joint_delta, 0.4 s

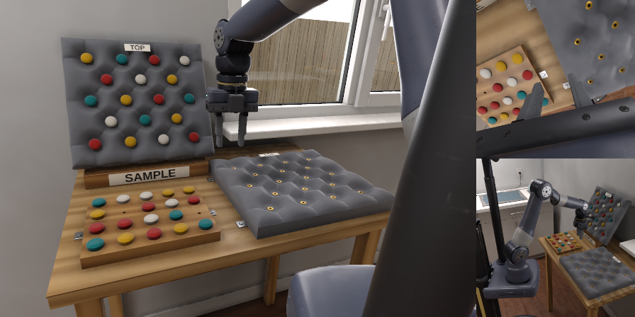R joints -35 35 78 0 67 20, 454 276 144, -1 0 -100, 25 -97 0, 41. Torso joints 542. Base. Camera -195 273 359, 93 -2 -37, -1 -100 5

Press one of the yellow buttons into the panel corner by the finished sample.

R439615426500453513500 B500500500
